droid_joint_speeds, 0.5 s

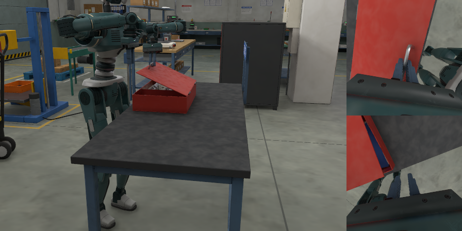R joints 100 65 -88 122 -80 98 -131, 370 -260 285, -1 -1 -100, 16 -99 1, 20. L joints 94 36 -92 136 80 -75 29, 313 47 233, 16 -25 -96, -95 -31 -8, 10. Torso joints 501. Base. Camera 1368 -1665 503, -45 85 -28, 88 47 1

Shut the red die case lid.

[0.00, 0.00, 0.00, 0.00, 0.00, 0.00, 0.00, 0.82, -0.22, -0.13, -0.22, 0.08, -0.46, 0.03, 0.25, 0.94, 0.000, 0.000, 0.000, 0.000]
